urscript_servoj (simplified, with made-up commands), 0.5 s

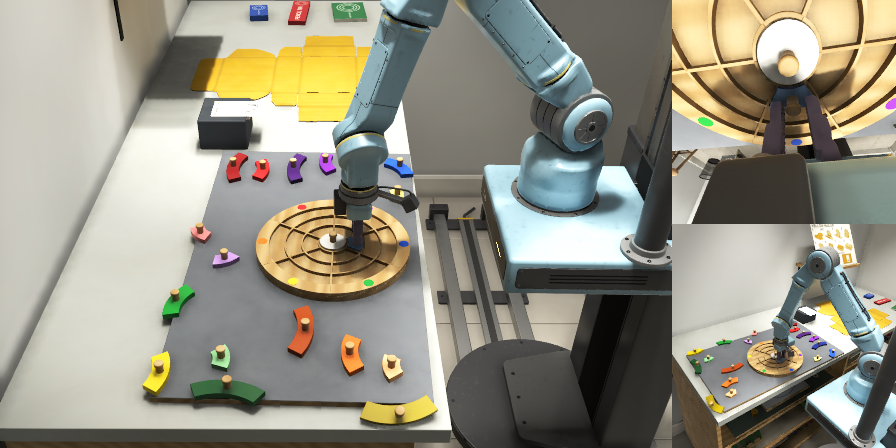R joints -22 36 -1 125 -4 22 10, 446 143 52, 1 0 -100, 8 -100 1, 21. Torso joints 520. Base. Camera 462 1224 859, 2 -81 -58, -100 -2 0
servoj([-0.3783, 0.6258, -0.0244, 2.1831, -0.0740, 0.3786, 0.1674])
rq_move(180)
set_torso([0.520])
set_base([0.000, 0.000, 0.0000])

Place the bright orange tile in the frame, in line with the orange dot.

servoj([-0.4828, 0.5563, -0.0370, 2.1112, -0.1121, 0.5421, 0.1992])
